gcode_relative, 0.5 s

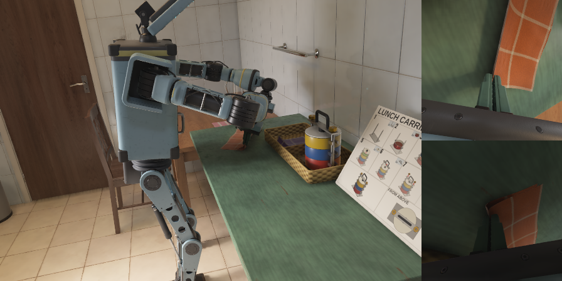R 371 -42 897, -14 34 -93, -82 49 30, 2. L 497 171 899, -35 -5 -93, -82 49 29, 2. Base. Camera 25 -1458 1482, 12 93 -36, 98 -17 -11

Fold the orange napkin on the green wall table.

T1 G91 G1 X13.9 Y-7.7 Z-13.1 A1.1 B1.8 C0.1 S0.2
T2 G91 G1 X13.8 Y-6.9 Z-12.9 A0.9 B1.7 C-0.1 S5.4
